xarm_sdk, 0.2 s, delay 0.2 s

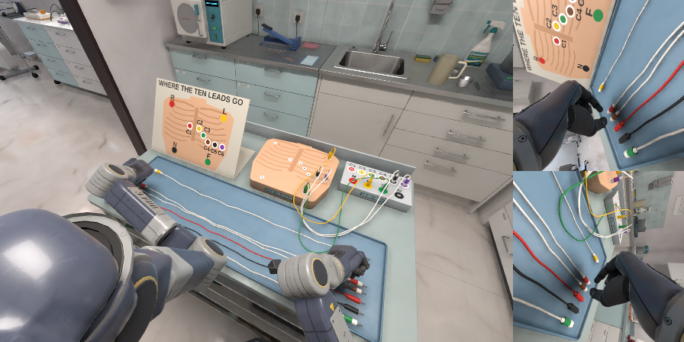R 373 -86 56, 0 -60 -80, 100 1 0, 3, tips 15 34 125, 16 60 125, 6 44 75, -10 40 66, -21 39 60. L 370 628 56, -1 60 -80, -100 0 0, 3, tips 15 -33 124, 16 -60 126, 6 -44 74, -10 -40 66, -21 -39 59. Base. Camera 105 38 618, 63 31 -71, 45 -90 0
right.set_servo_cartesian([372.6, -86.5, 55.9, -179.9, 37.1, 90.4])
right.set_gripper_position(25)
right.move_thumb(15.2, 33.9, 124.6)
right.move_index(15.6, 59.9, 125.4)
right.move_middle(6.2, 43.5, 74.6)
right.move_ring(-9.9, 40.1, 66.3)
right.move_little(-21.2, 39.1, 59.8)
left.set_servo_cartesian([370.2, 627.9, 56.4, 179.7, 37.0, -90.0])
left.set_gripper_position(28)
left.move_thumb(15.0, -33.5, 124.3)
left.move_index(16.0, -59.8, 125.5)
left.move_middle(6.3, -43.5, 74.0)
left.move_ring(-9.9, -40.2, 65.8)
left.move_little(-21.4, -39.0, 59.4)
base.move(0.0, 0.0, 0.0)

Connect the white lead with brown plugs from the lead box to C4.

right.set_servo_cartesian([370.6, -94.0, 36.3, -180.1, 43.8, 90.7])
right.move_thumb(15.3, 34.0, 124.6)
right.move_index(15.7, 60.2, 125.7)
right.move_middle(6.2, 43.4, 74.8)
right.move_little(-20.6, 39.2, 59.2)
left.set_servo_cartesian([368.5, 636.8, 35.1, 180.1, 43.4, -89.7])
left.set_gripper_position(29)
left.move_thumb(15.2, -34.0, 124.5)
left.move_index(15.9, -60.0, 125.6)
left.move_middle(6.2, -43.6, 73.8)
left.move_ring(-9.9, -40.2, 65.7)
left.move_little(-21.2, -39.0, 59.5)
base.move(-0.1, -0.1, 0.0)
